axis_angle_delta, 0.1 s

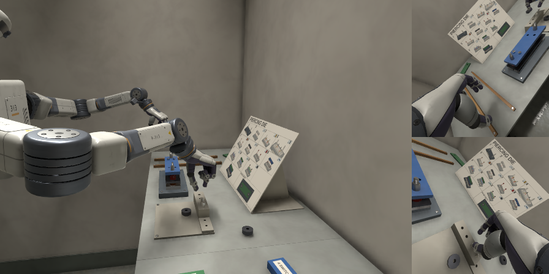R 651 -163 878, 4 2 -100, 92 39 5, 11, tips 15 29 124, 15 65 126, 6 44 74, -10 40 66, -22 39 60. L 593 358 944, 0 0 -100, -88 48 0, 65, tips 15 -7 124, 23 -86 126, 7 -86 125, -10 -40 66, -21 -39 59. Base. Camera 431 -903 1209, 30 93 -22, 95 -31 0

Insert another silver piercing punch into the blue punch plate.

right position: 0.1 -1.2 -1.5; rotation: -0.13 0.04 -0.99 1.1; gripper: 1.0; thumb: 0.0 0.0 0.1; index: 0.0 0.0 0.0; middle: 0.0 0.0 0.0; ring: 0.0 0.0 0.0; little: 0.0 0.0 0.0
left position: 0.0 0.0 0.0; gripper: 6.4; thumb: 0.0 0.0 0.0; index: 0.0 0.0 0.0; middle: 0.0 0.0 0.0; ring: 0.0 0.0 0.0; little: 0.0 0.0 0.0
base: 0.0 0.0 0.0
